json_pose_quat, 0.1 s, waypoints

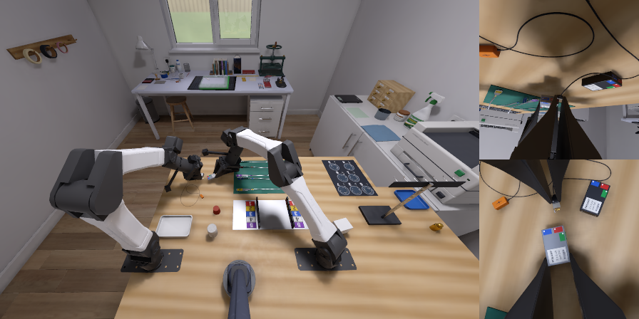R 413 112 908, -20 42 -89, 92 40 -1, 24. L 389 186 912, 29 -63 -72, 91 41 1, 7. Camera -79 -1 1517, 70 -1 -72, -1 -100 0
{"right": {"position": [0.413, 0.112, 0.908], "rotation": [0.201, -0.532, -0.813, -0.124], "gripper": 0.024}, "left": {"position": [0.389, 0.186, 0.912], "rotation": [0.317, 0.506, 0.778, -0.198], "gripper": 0.007}}

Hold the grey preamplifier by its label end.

{"right": {"rotation": [0.202, -0.533, -0.813, -0.123], "gripper": 0.015}, "left": {"position": [0.390, 0.185, 0.912], "rotation": [0.315, 0.506, 0.778, -0.198], "gripper": 0.002}}
